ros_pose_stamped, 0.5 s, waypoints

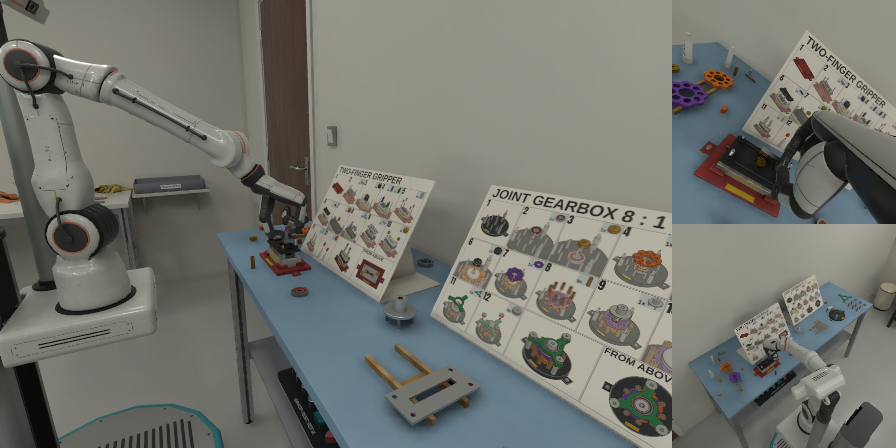R 535 -80 83, 3 0 -100, 100 -4 3, 0, tips 25 52 154, 26 78 156, 9 64 89, -14 61 79, -31 60 72. Base. Camera 232 -1001 387, 43 86 -26, 89 -45 -1
pose: {position: {x: 0.5352, y: -0.0803, z: 0.0833}, orientation: {x: 0.721, y: 0.693, z: 0.010, w: 0.012}}
gripper: {position: 0.0000}
thumb: {thumb_x: 0.0249, thumb_y: 0.0518, thumb_z: 0.1537}
index: {index_x: 0.0261, index_y: 0.0778, index_z: 0.1564}
middle: {middle_x: 0.0093, middle_y: 0.0644, middle_z: 0.0887}
ring: {ring_x: -0.0140, ring_y: 0.0612, ring_z: 0.0793}
little: {little_x: -0.0313, little_y: 0.0596, little_z: 0.0722}
base: {forward: 0.0000, left: 0.0000, turn_left: 0.000}

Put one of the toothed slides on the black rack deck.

pose: {position: {x: 0.5361, y: -0.0809, z: 0.0774}, orientation: {x: 0.720, y: 0.694, z: 0.014, w: 0.013}}
thumb: {thumb_x: 0.0262, thumb_y: 0.0599, thumb_z: 0.1503}
index: {index_x: 0.0270, index_y: 0.0703, index_z: 0.1526}
middle: {middle_x: 0.0093, middle_y: 0.0645, middle_z: 0.0886}
ring: {ring_x: -0.0142, ring_y: 0.0615, ring_z: 0.0791}
little: {little_x: -0.0308, little_y: 0.0596, little_z: 0.0722}
base: {forward: 0.0001, left: 0.0000, turn_left: 0.000}
